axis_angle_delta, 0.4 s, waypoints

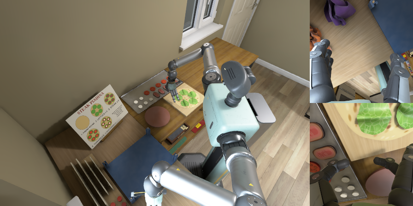R 283 -512 82, 0 1 -100, -48 88 1, 48, tips 0 -34 130, 23 97 134, 0 32 131, -23 102 129. L 450 367 296, 0 0 -100, 0 -100 0, 126, tips 0 76 145, 23 -74 147, 0 -74 147, -23 -74 147. Base. Camera 457 542 1216, -2 -64 -77, -100 3 1

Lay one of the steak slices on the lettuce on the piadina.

right position: 3.2 -1.4 -0.4; rotation: 0.00 0.01 1.00 26.1; gripper: 4.8; thumb: 0.0 0.0 0.0; index: 0.0 0.6 -0.6; middle: 0.0 0.0 0.0; ring: 0.0 0.0 0.0
left position: 0.0 0.0 0.0; rotation: -0.09 -0.83 0.55 0.1
base: 0.0 0.0 0.0
